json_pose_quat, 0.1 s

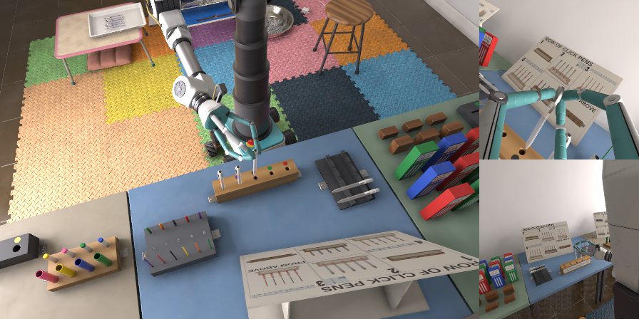R 461 -224 938, 97 23 1, 23 -97 -1, 5, tips 0 -13 199, 5 5 198, -4 5 198. Camera 827 -406 1556, -50 20 -84, 43 90 -4
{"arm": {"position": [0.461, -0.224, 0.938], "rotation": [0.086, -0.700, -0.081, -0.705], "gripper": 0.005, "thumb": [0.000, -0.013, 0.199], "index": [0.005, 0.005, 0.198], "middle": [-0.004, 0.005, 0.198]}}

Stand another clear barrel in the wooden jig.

{"arm": {"position": [0.461, -0.223, 0.920], "rotation": [0.090, -0.694, -0.076, -0.710], "gripper": 0.000, "thumb": [0.000, -0.004, 0.197], "index": [0.000, -0.002, 0.195], "middle": [0.002, -0.002, 0.195]}}
